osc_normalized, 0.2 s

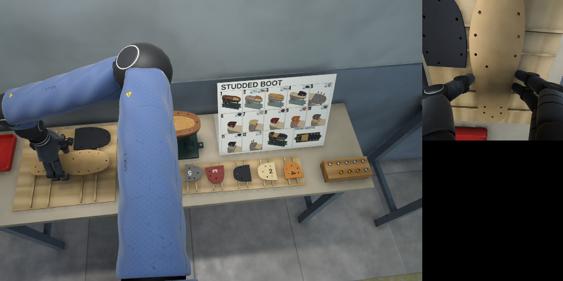R 709 141 835, 0 1 -100, -100 1 0, 80, tips 0 -49 177, 15 55 178, -15 53 178. Base. Camera 197 -319 1898, 45 -7 -89, -12 -99 2

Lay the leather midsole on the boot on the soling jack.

[-0.002, -0.011, 0.010, 0.000, 0.000, 0.000, 0.14, 0.000, 0.000, 0.000, 0.000, 0.000, 0.000, 0.000, 0.000, 0.000, 0.000, 0.000, 0.000]
